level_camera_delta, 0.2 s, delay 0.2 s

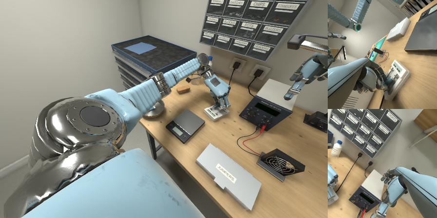R 414 211 286, 0 100 0, 73 0 68, 108, tips 16 23 126, 25 155 127, 7 155 127, -11 156 122, -28 156 103. L 304 433 424, 33 93 14, -46 2 89, 8, tips 16 -75 126, 25 -99 128, 7 -99 128, -10 -65 58, -22 -63 51. Camera 485, 0 75 66, 100 0 0

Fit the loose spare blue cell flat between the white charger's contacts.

R500500500 L497511498499500501492t501491497i499507498m500506498r500500500l501500500
